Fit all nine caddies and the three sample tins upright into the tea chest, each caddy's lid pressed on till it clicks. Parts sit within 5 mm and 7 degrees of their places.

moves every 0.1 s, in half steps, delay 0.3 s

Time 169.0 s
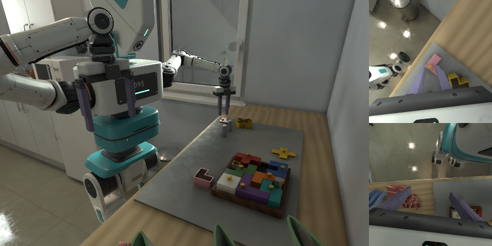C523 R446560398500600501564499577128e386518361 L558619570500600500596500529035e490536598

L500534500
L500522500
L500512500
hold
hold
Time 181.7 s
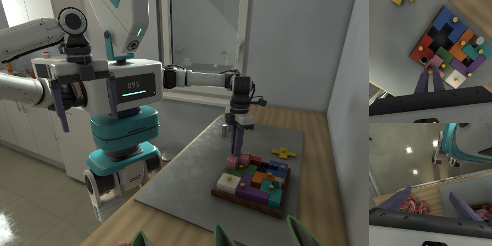C523 R432560396500600501576499565128e366518369 L547610435500600501528501404013e557554508

L500510500
L501510498
L500510500
L500510500
L500510500
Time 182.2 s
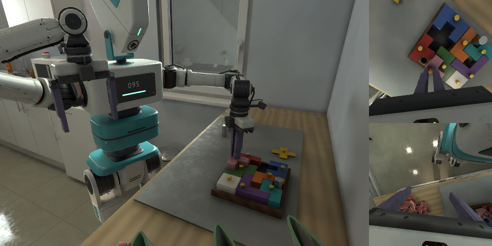C523 R432560396500600501576499565128e366518369 L547613435500600501528501404013e557554508

L500510500
L500510500
L500510500
L500510500
L500508500
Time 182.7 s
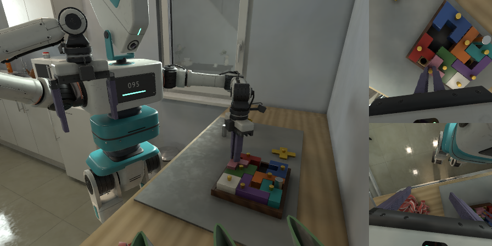C523 R432560396500600501576499565128e366518369 L547616434500600501528501404013e557555508

L500506500499500502511
L500504500
hold
hold
hold
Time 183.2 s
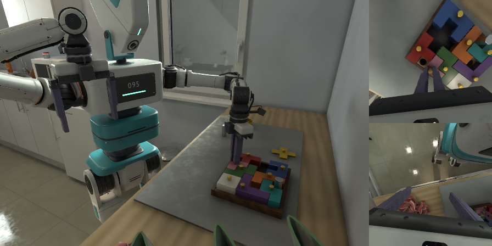C523 R432560396500600501576499565128e366518369 L547618434499600500528501404013e557556509

hold
L502490501
L506478505
L520468510
L535468520
L557480531
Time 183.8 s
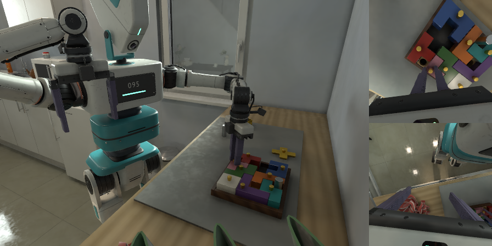C523 R432560396500600501576499565128e366518369 L547618435499600500528501404024e557556509

L575492540500500500511
L589500548
L600502554
L603500556e499490534
L603500556e498488529
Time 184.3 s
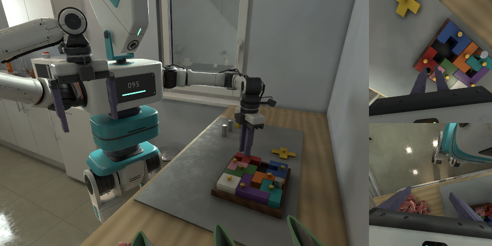C523 R432560396500600501576499565128e366518369 L560611441499600500528500404024e557554516

L604500555
L603500556
L596500553
L588500547
L572504537
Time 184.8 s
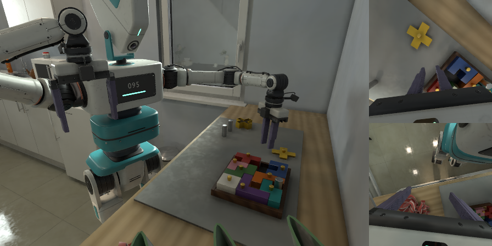C523 R432560396500600501576499565128e366518369 L585612455498600500528501404035e557552524

L553510526
L533522516
L517532508
L508530503
L503520500
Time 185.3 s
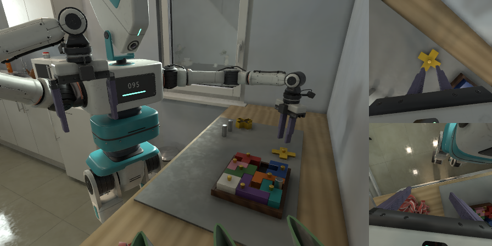C523 R432560396500600501576499565128e366518369 L610613469498600500528500404035e557552521

L498510499
hold
L500500500
hold
hold
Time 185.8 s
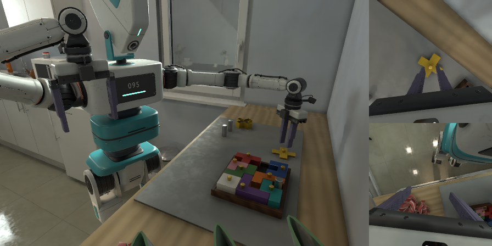C523 R432560396500600501576499565128e366518369 L612619470499600500528501404035e557554520

L500508500
L500518500
L500530500
L500540500
L500536500
L501522498
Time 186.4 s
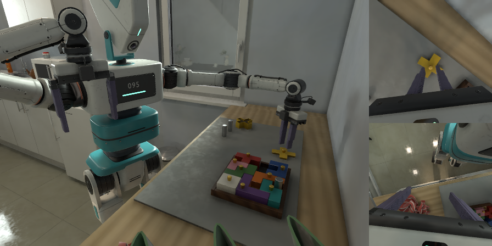C523 R431560396500600501576499565128e366518369 L612620470499600500528500404035e557555521

L500510500e501498498
Le500494503
hold
L500500500500500500464
hold
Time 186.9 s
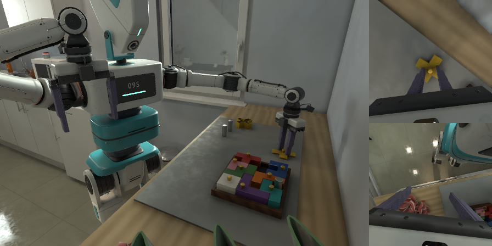C523 R432560396500600501576499565128e366518369 L612628470499600500528501404035e557557520

hold
hold
hold
hold
hold
hold
